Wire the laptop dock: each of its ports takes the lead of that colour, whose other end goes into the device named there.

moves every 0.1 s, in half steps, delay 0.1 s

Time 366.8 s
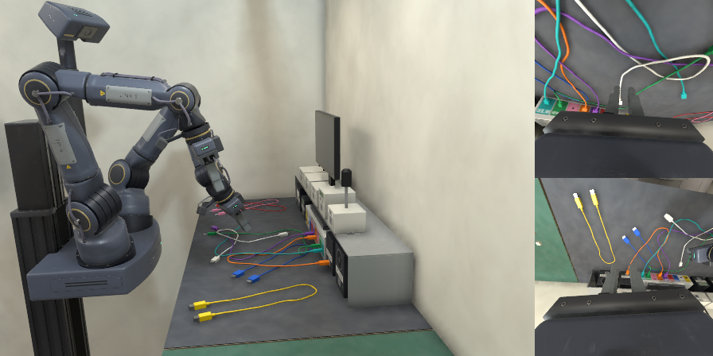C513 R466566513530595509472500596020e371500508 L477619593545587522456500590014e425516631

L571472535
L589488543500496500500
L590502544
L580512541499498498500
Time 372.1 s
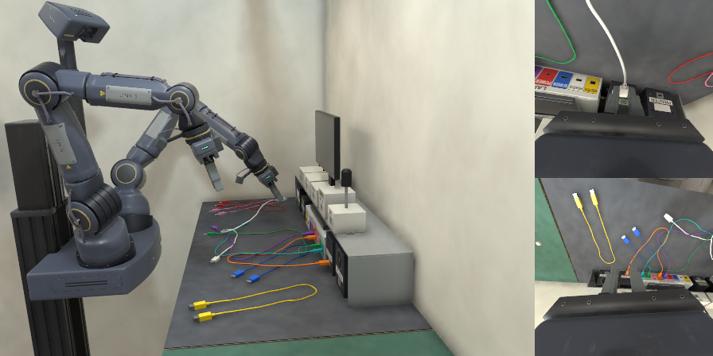C513 R466566513530595509472500596020e371500508 L506610646550586514473500596015e416517664

L519518597500518497500
L519524597500516497500e494542568
L520528598500516497500e496552571
L518532588500514497500
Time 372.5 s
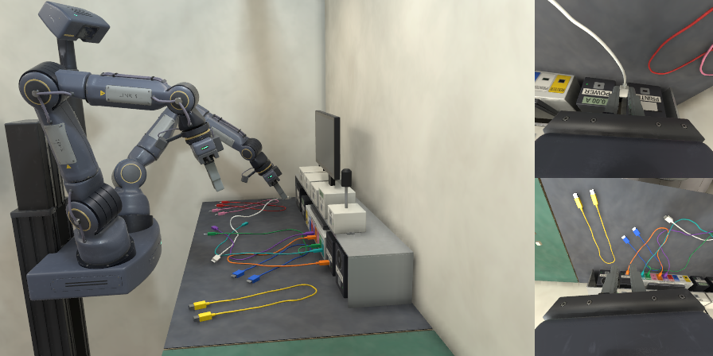C513 R466566513530595509472500596020e371500508 L511616670553585507486500599015e414523677

L516536572502510499500
L513540547
L510538527500502500500
L506520513
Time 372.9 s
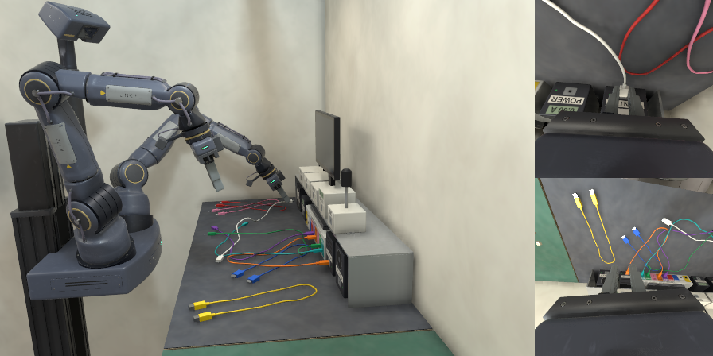C513 R466566513530595509472500596020e371500508 L514624683553585504492500600015e415533687

L505504504
hold
L500498497
hold
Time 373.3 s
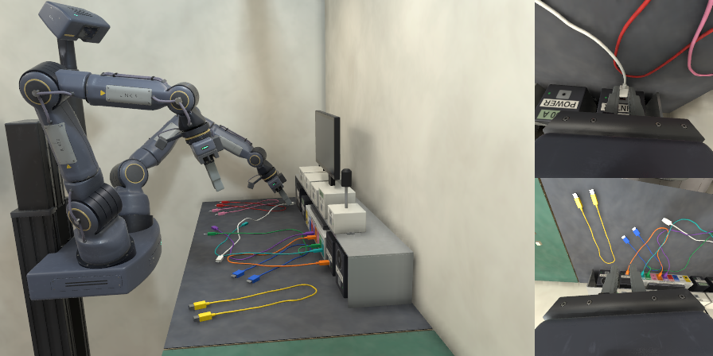C513 R466566513530595509472500596020e371500508 L515626684553584504493500600015e417536688

hold
hold
hold
L500498500
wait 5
L498498497
hold
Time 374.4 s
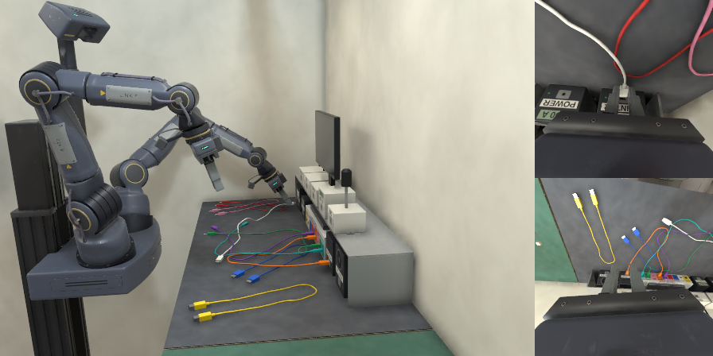C513 R466566513530595509472500596020e371500508 L516626684553584504493500600015e417536688

hold
hold
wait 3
L503498500
L508500501
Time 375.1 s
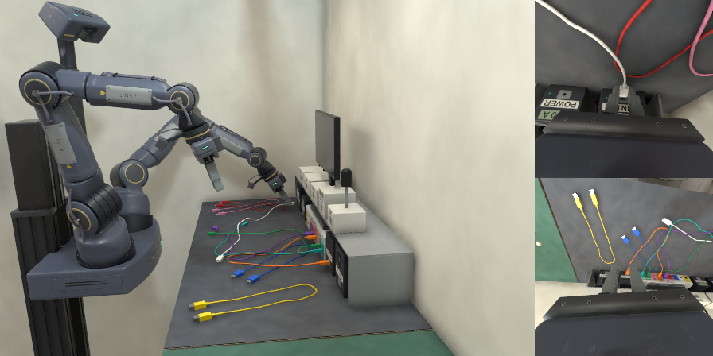C513 R466566513530595509472500596020e371500508 L516626684553584504493500600015e417536688

L513500501
L514500502
L514498502
L514498502
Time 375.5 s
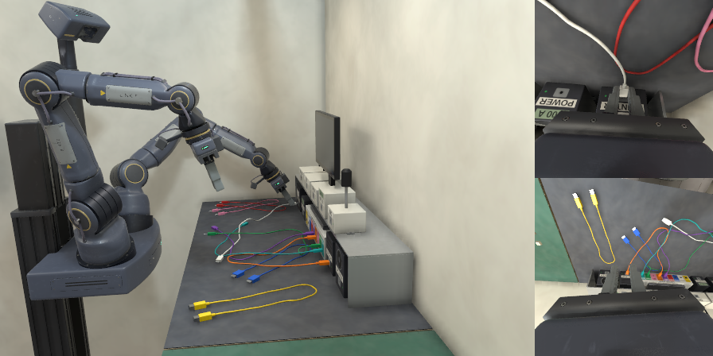C513 R466566513530595509472500596020e371500508 L518626684553585504493500600015e419538688

L517498500500500500500
L521498502
L526498502
L527498503
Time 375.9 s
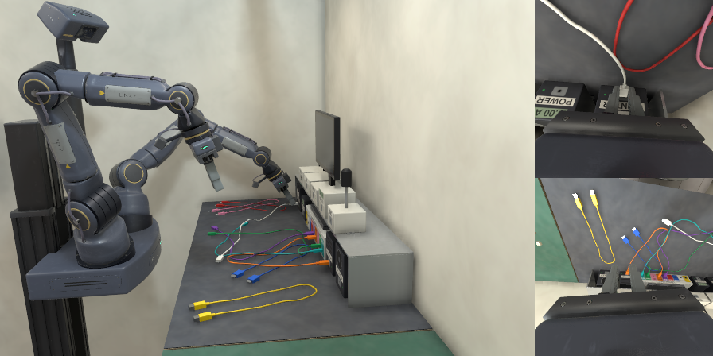C513 R466566513530595509471500596020e371500508 L520626684551586504493500600015e420540688

L523498501
hold
hold
L508500501
L497500500
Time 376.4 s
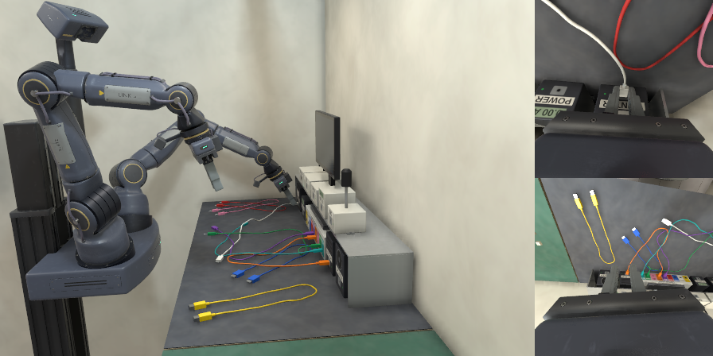C513 R466566513530595509471500596020e371500508 L520626684550586504493500600015e421541688

L494500499
L496498498
hold
hold
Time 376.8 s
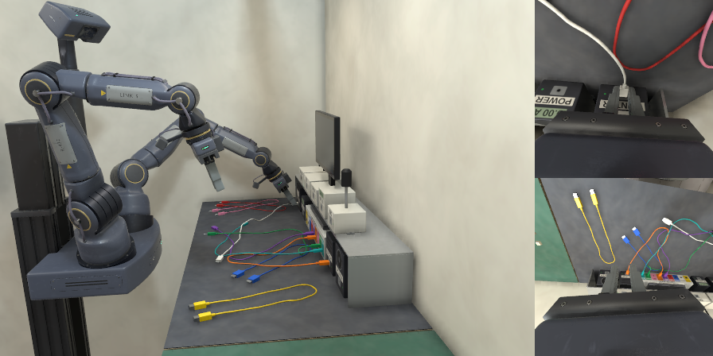C513 R466566513530595509472500596020e371500508 L520626684553585504493500600015e420539688

L498498497500500500510
L496498498500500500509
hold
L496498498
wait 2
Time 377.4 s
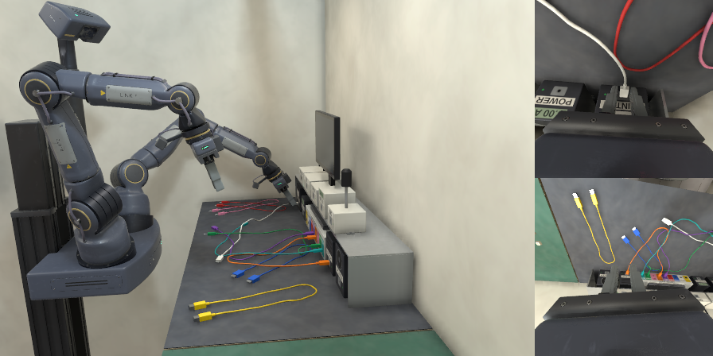C513 R466566513530595509472500596020e371500508 L520626684553585504493500600024e420539687

R497504510500494500500 L493488500
R494514529502484499500 L484468499
R490524551502472499500 L467446494
R487530568500460497500 L449430490500502503500
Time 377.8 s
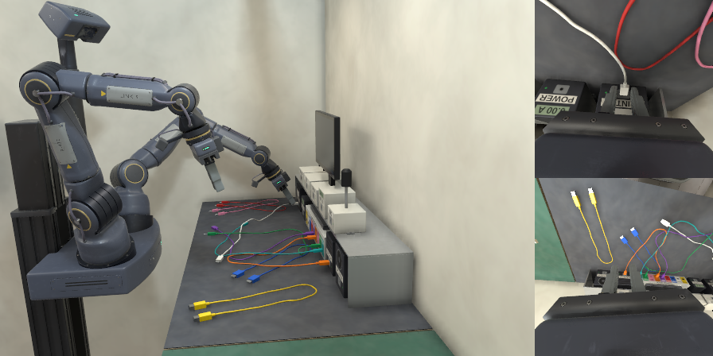C513 R466567516529595510467500594020e371500508 L519623684553585504493500600024e418537687

R485534576502452496500 L436422486499504506500e437448501
R485534576502448496500 L431424482500508507500
R486532574503448498500 L427428480500508510500
R486532571505446497500 L423430478498508511500
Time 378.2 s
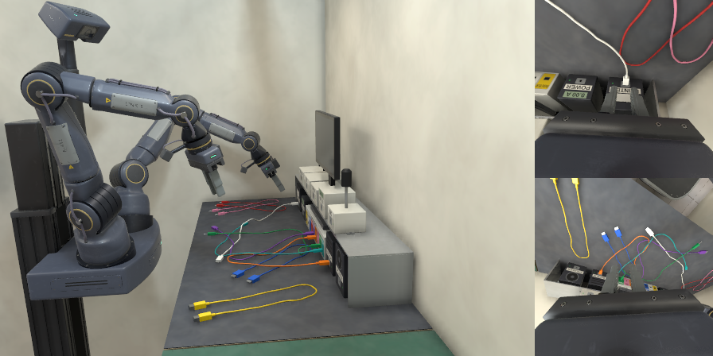C513 R464573529527594519443500582020e373500506 L508610682551586503494500600024e406526687

R486530566505446497503 L421434478498508511500
R485530565503444498500 L418436477501510512500
R485528565503444498500 L418436477501510512500
R485528562506446498500 L419438476499510513500
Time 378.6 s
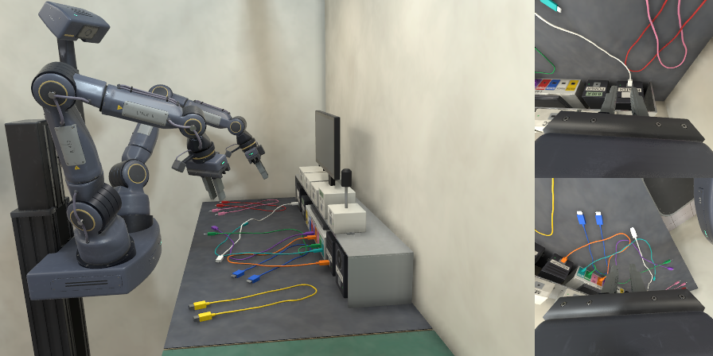C513 R461581546517593531413500549020e380501504 L490594677544590500501500600024e391515682

R484528560506446498500 L419438476498508511500
R484526560504444499500 L417436476500508510500
R484526558504444499500 L417438476500508510500
R486526556504444499500 L417438476500508510500
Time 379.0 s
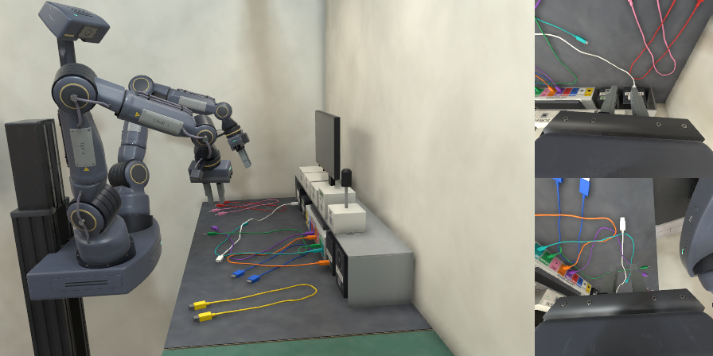C513 R458587559504592539401500510023e391502503 L474582673537593497507500600024e377506672

R484526558504444499500 L423442478501508509500
R482526557506444501500 L434448483500506507500
R483528556506444501500 L449462487
R486528556504444502500e586536510 L464472491
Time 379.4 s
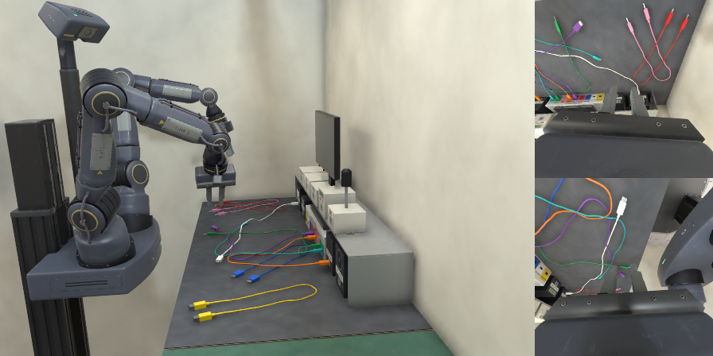C513 R455592569489591540403500474023e407506503 L460571669532595497512499599024e364499656

R484530558504444502500e589540518 L475482493
R483528556504446502500e586542528
R483530556504446502500
R484532558504446502500 L498498501
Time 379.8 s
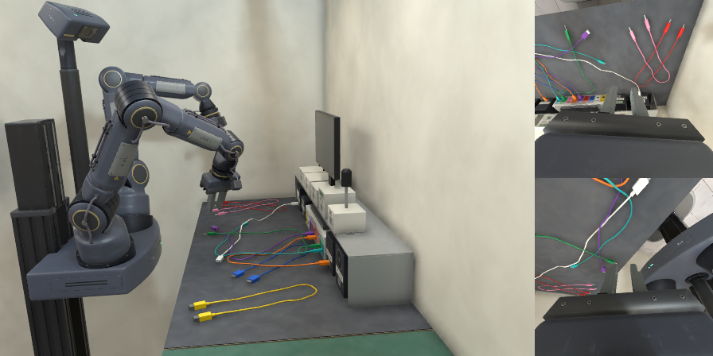C513 R452599583470589534425500434023e425514507 L453566667531595496513500599024e360498650

R484534560502446503500
R484534560502446503500
R485536562502448503500
R485540565502450503500
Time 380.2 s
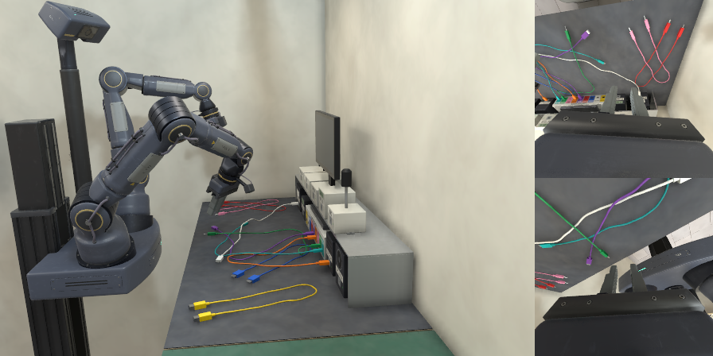C513 R449605594458588523451499413023e441525519 L453566667531595496513500599024e360498650

R485542562501456502500
R488542555501464502500
R489542547500476500500
R494536533500490500500
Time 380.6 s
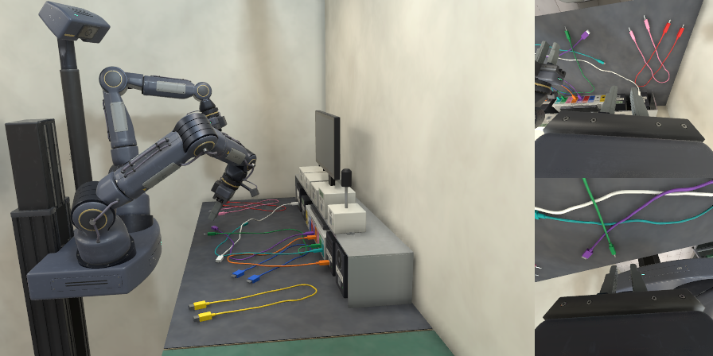C513 R446615608450587506488500401023e451536536 L453566667531595496513500599024e360498650

R497526520
R499512506
R497502500
hold
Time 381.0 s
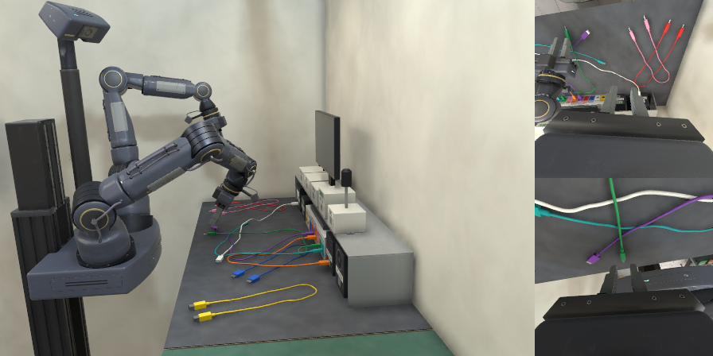C513 R445621613450586503492499400023e453541542 L453566667531595496513500599024e360498650

hold
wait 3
R499498496
hold
hold
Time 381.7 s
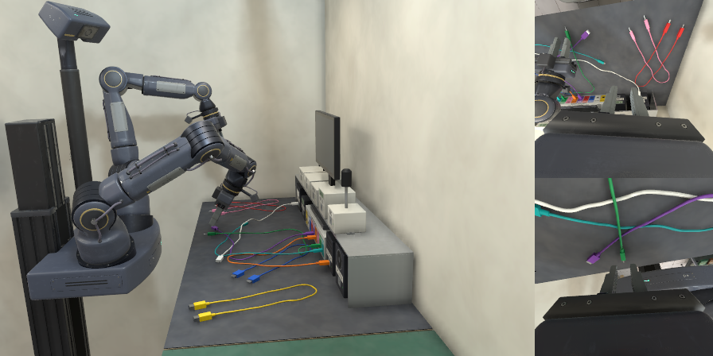C513 R445621613450587504492500400023e453540542 L453566667531595496513500599024e360498650

hold
R519500496
R539502492
R547502491
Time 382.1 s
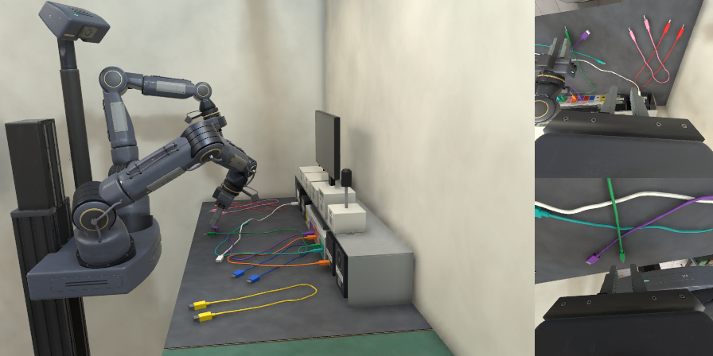C513 R447621613450587504492500400023e453541542 L453566667531595496513500599024e360498650

R540502491500498500500
R514510495
R486520500
R465526503
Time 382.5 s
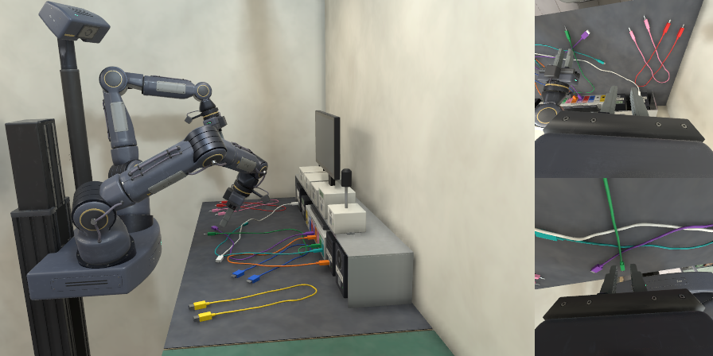C513 R455622611450586503493500400023e454544542 L453566667531595496513500599024e360498650

R461526503
R465522503
R471520504
R480514502
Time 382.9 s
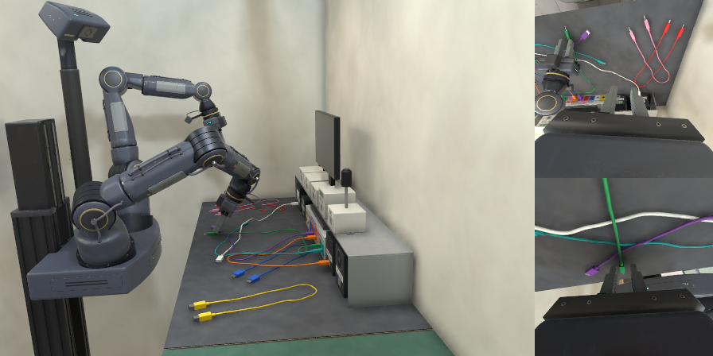C513 R447628612450586503493500400023e455544543 L453566667531595496513500599024e360498650

R486510500
R490504500
hold
R499498498
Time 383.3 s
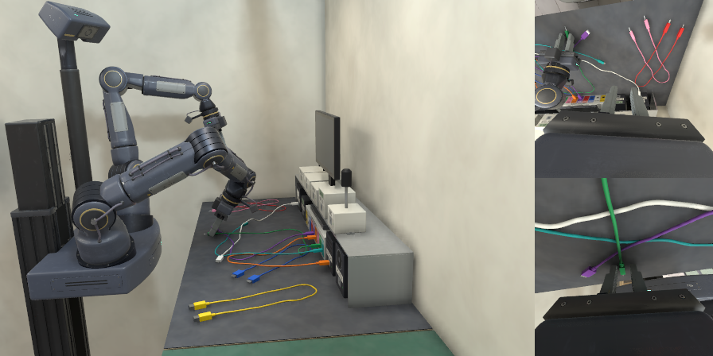C513 R444630613450586503493499400023e455545543 L453566667531595496513500599024e360498650

R499498498502500499477
hold
hold
hold
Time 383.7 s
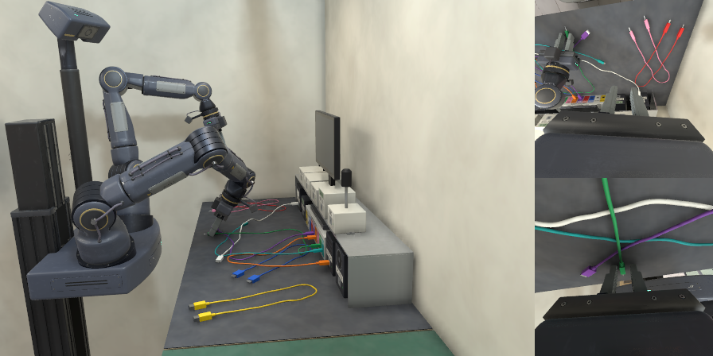C513 R444630613450587504493500400023e455544543 L453566667531595496513500599024e360498650

hold
hold
hold
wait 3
R510490497
